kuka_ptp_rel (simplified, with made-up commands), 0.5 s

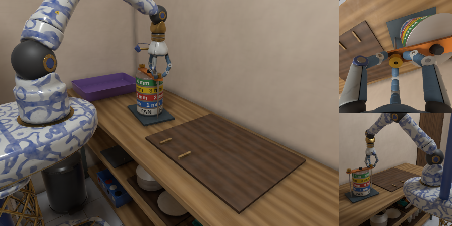R joints -27 38 -35 90 25 59 -42, 568 27 245, 1 0 -100, 89 46 1, 39, tips 0 -27 147, 24 14 147, -24 13 147. Torso joints 576. Base. Camera -156 -725 553, 66 61 -43, 69 -72 3

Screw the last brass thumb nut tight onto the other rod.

PTP_REL {A1 4.71, A2 -1.59, A3 7.10, A4 -0.06, A5 -5.05, A6 -1.16, A7 -24.17}
GRIP(12.5)
SET_thumb({thumb_x 0.0, thumb_y 5.9, thumb_z -1.0})
SET_index({index_x -7.1, index_y -3.3, index_z -1.8})
SET_middle({middle_x 6.7, middle_y -3.6, middle_z -1.8})
